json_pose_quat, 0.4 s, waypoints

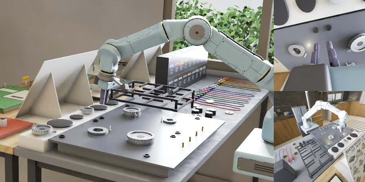R 704 225 132, 15 0 -99, 3 -100 1, 18. Base. Camera -148 1700 585, 42 -88 -23, -90 -44 5
{"arm": {"position": [0.704, 0.225, 0.132], "rotation": [0.003, 0.997, 0.014, 0.076], "gripper": 0.018}, "base": [0.000, 0.000, 0.000]}

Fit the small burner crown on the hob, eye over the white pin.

{"arm": {"position": [0.794, 0.190, 0.113], "rotation": [-0.010, 0.979, 0.176, 0.102]}}
